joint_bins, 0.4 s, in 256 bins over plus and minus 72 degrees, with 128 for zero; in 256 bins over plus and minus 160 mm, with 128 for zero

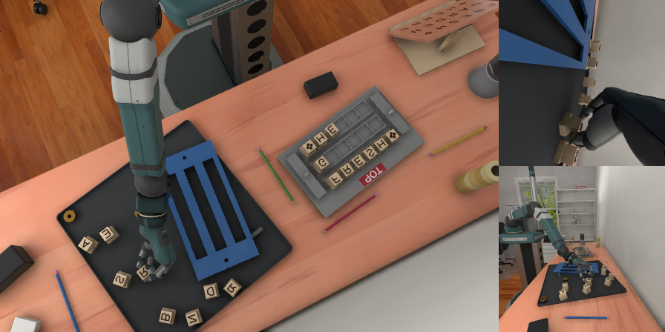R joints -61 71 75 -28 -63, 448 648 788, 75 24 -62, -28 96 4, 12, tips 15 28 125, 15 67 125, 7 43 74. Torso joints 637. Base. Camera 228 768 1849, -10 -22 -97, -90 44 0

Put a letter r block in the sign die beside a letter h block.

129 127 119 153 148 29 128 127 128 127 130 128 127 128 127 128 128 128 128
